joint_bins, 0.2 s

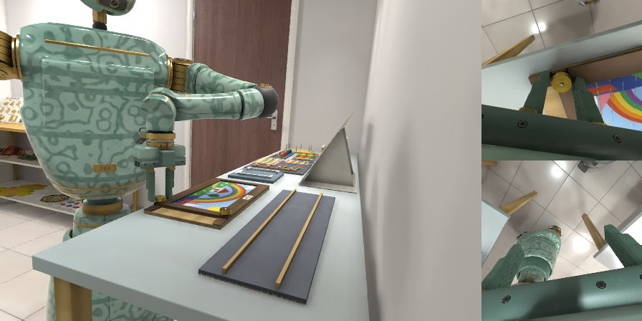R joints 124 52 -93 81 -130 138 158, 529 -355 324, 0 0 -100, 0 -100 0, 110. L joints 85 34 -97 125 103 -103 136, 363 106 35, 0 0 -100, -19 98 0, 33. Torso joints 273. Base. Camera 1039 -57 240, -86 48 -16, 48 87 5

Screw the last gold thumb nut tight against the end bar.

128 128 128 128 128 128 128 255 128 128 128 127 128 128 129 49 128 128 128 128
